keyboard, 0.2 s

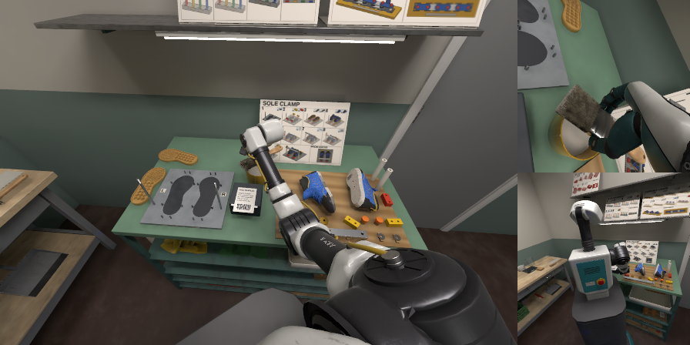R -11 538 613, 13 99 10, -62 0 79, 45, tips 16 16 124, 23 76 125, 7 76 125, -10 43 56, -22 42 51. Base. Head -30 45. Camera 670, 0 71 70, 100 0 0

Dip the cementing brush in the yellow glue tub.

> f16 x14
